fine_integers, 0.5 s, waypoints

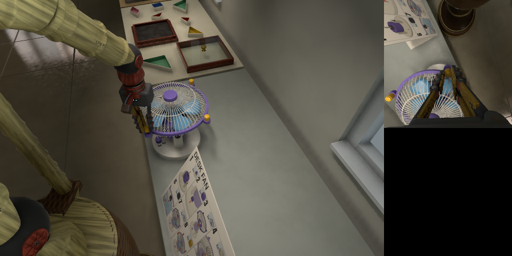R 168 445 1022, 0 3 -100, -100 6 0, 17. Base. Camera 415 -142 1684, -10 66 -75, 99 9 -5
16820,44468,102192,-21349,22754,375,1698,0,0,0

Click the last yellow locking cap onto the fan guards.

16839,44490,101600,-21337,22742,385,707,0,4,0
